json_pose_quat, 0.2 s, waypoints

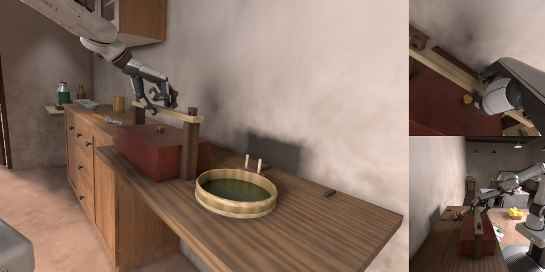R 625 -16 193, 20 -7 -98, 90 -37 21, 35, tips 24 70 171, 30 126 179, 5 127 178, -14 57 94, -30 55 85. Base. Camera -16 -585 307, 85 47 -22, 50 -86 8
{"arm": {"position": [0.625, -0.016, 0.193], "rotation": [0.085, 0.826, 0.553, 0.065], "gripper": 0.035, "thumb": [0.024, 0.070, 0.171], "index": [0.030, 0.126, 0.179], "middle": [0.005, 0.127, 0.178], "ring": [-0.014, 0.057, 0.094], "little": [-0.030, 0.055, 0.085]}, "base": [0.000, 0.000, 0.000]}

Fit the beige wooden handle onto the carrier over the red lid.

{"arm": {"rotation": [0.086, 0.828, 0.551, 0.065], "gripper": 0.041, "thumb": [0.024, 0.067, 0.171], "index": [0.030, 0.129, 0.179], "middle": [0.005, 0.130, 0.178], "ring": [-0.014, 0.057, 0.093]}}
